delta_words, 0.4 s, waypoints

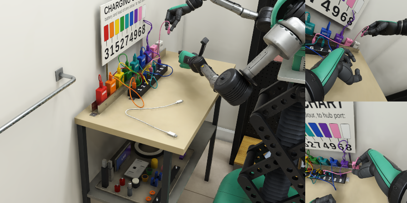R 101 553 1679, -31 81 -50, -84 2 55, 1, tips 13 36 125, 16 58 126, 6 45 63, -10 43 56, -22 42 51. L 210 647 1571, 40 31 86, 90 3 -43, 14, tips 17 -26 106, 17 -68 107, 6 -43 74, -10 -41 66, -22 -39 59. Base. Camera 744, 2 50 87, 100 -4 0

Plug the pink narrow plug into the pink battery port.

R left 20 up 1 away 5 tipaway 1 cw 1 tipright 1 close 1t503515496i503485495m500500500r500500500l501499501 L right 0 tipaway 0t500500500i500500500m500500499r500500500l500500500 B500500500
